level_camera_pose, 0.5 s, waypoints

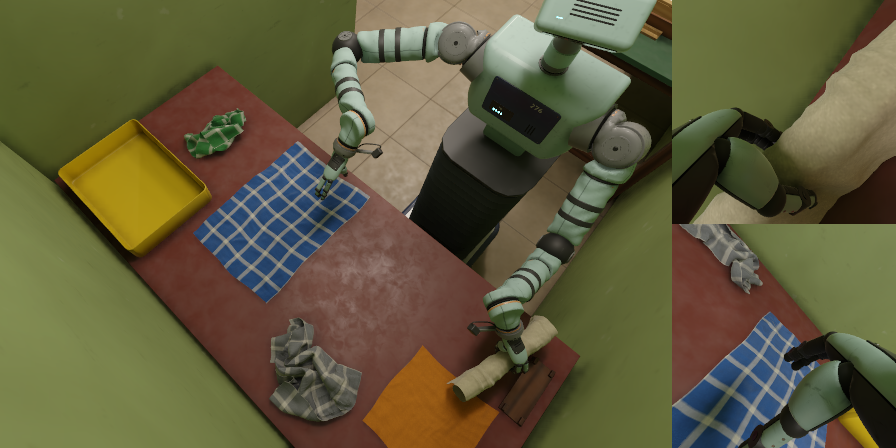R 5 986 557, -1 100 0, -68 0 -73, 81, tips 13 -11 103, 18 90 104, 3 90 105. L 459 1082 93, 8 99 -11, -54 13 83, 41, tips 13 -11 105, 19 -64 105, 4 -65 106. Base. Camera 1178, 1 91 40, 100 -1 0
R501747389499600500432500427081t500500500i500500500m500500500 L615771273508599489446513583041t500500500i500500500m500500500 B500500500

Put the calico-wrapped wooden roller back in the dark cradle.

L628771262510599490431514571026t504458484i499527491m500518494
